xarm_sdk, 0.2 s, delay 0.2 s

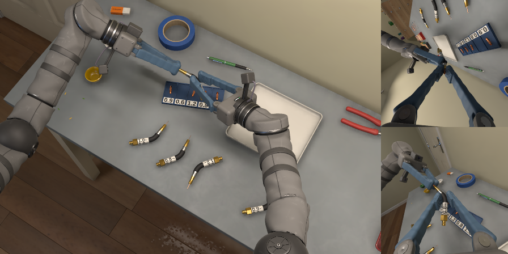R 725 98 136, 23 93 -27, 92 -30 -24, 12. L 715 165 158, 21 -87 -45, 58 48 -66, 4. Camera 233 -225 1177, 32 24 -92, 53 -85 -3
right.set_servo_cartesian([725.2, 98.1, 136.1, -138.7, -68.6, 32.6])
right.set_gripper_position(82)
left.set_servo_cartesian([714.7, 165.2, 157.6, -124.3, 36.8, 171.1])
left.set_gripper_position(29)

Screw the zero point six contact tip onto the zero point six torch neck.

right.set_servo_cartesian([725.0, 98.0, 136.6, -138.4, -68.7, 32.3])
right.set_gripper_position(42)
left.set_servo_cartesian([714.6, 165.1, 157.9, -201.1, 60.9, 79.6])
left.set_gripper_position(0)
